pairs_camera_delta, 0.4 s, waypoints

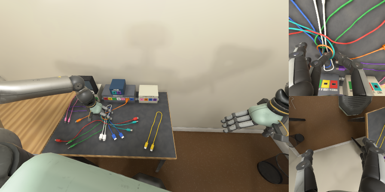R 414 137 446, 0 67 75, -97 -19 17, 126, tips 0 -75 145, 23 74 147, 0 74 147, -23 74 147. L -309 135 758, 1 60 80, -100 -1 3, 0, tips 0 1 143, 23 -83 143, 0 -13 150, -23 -80 144. Base. Camera 700, 0 -66 -75

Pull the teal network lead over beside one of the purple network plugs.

R: position x=-2 y=+0 z=-2 rotation rx=+0.1 ry=+0.1 rz=-0.1 index index_x=+0 index_y=+0 index_z=+0 middle middle_x=+0 middle_y=+0 middle_z=+0 ring ring_x=+0 ring_y=+0 ring_z=+0 | L: position x=-56 y=+19 z=-14 rotation rx=-0.4 ry=-0.4 rz=+0.4 thumb thumb_x=+0 thumb_y=-3 thumb_z=-2 index index_x=+0 index_y=+4 index_z=+2 middle middle_x=+0 middle_y=+24 middle_z=-11 ring ring_x=+0 ring_y=+2 ring_z=+1 | base forward=+0 left=+0 turn_left=+0.2
